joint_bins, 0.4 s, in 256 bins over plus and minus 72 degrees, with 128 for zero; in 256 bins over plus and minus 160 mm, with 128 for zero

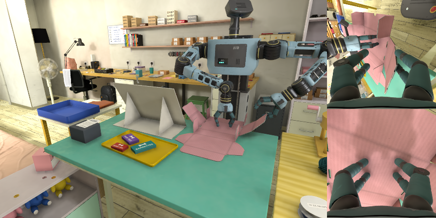R joints 75 6 -108 92 74 -71 -19, 356 51 17, 0 0 -100, -34 94 0, 55, tips 19 -36 131, 19 36 131, -19 35 131, -19 -35 131. L joints 68 97 -103 124 132 -40 -90, 323 236 113, 13 -74 -65, -12 64 -76, 55, tips 19 36 131, 19 -35 131, -19 -36 131, -19 37 131. Torso joints 713. Base. Camera 1484 315 493, -81 -49 -32, -51 86 -3

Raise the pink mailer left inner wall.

128 128 128 128 128 128 128 121 128 128 128 128 128 128 128 129 128 128 128 128 130 110 127 129 150 133 115 124 128 128 128 128 128 128 128 128 128 128 126 128 128 128 128 128
